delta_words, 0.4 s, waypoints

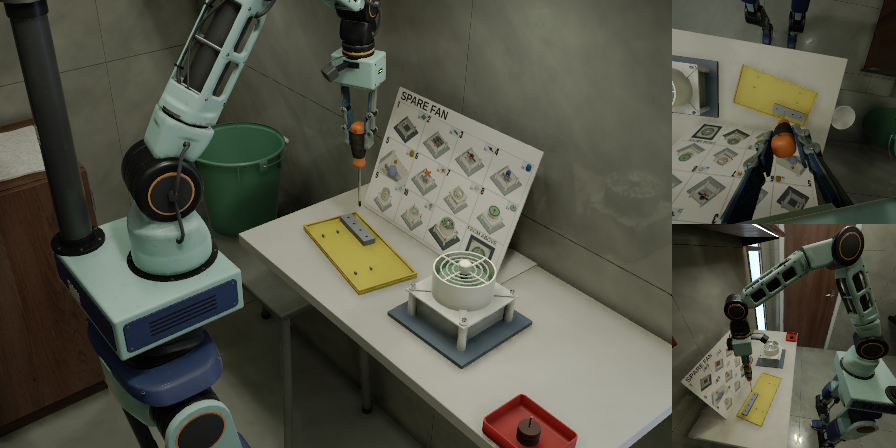R 47 690 1430, 2 100 3, -88 1 48, 31. Base. Camera 955, 0 54 84, 100 0 0

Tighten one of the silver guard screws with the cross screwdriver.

R right 32 up 23 near 90 tipnear 1 ccw 50 tipright 1 close 31 B500500500
